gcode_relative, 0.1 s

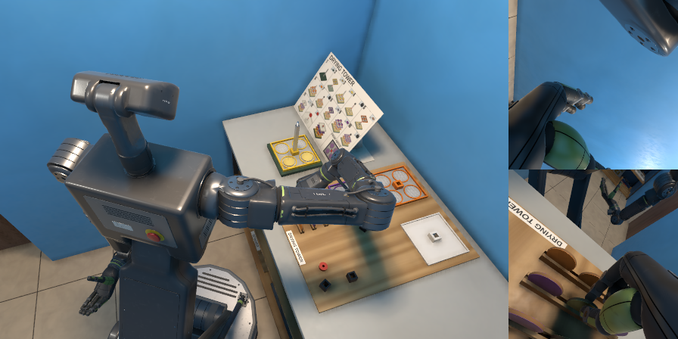R 327 -358 854, 6 5 -100, -56 83 1, 0, tips 15 37 125, 16 57 126, 7 43 74, -10 40 66, -22 39 59. L -144 284 701, -64 16 75, 77 15 62, 96, tips 15 12 123, 21 -106 124, 4 -106 125, -13 -107 122, -28 -104 102. Base. Camera -364 -386 1854, 61 19 -77, 29 -96 -1

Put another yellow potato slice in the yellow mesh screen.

T1 G91 G1 X-0.2 Y0.0 Z-0.5
T1 M100 (index) -0.2 -1.6 0.0
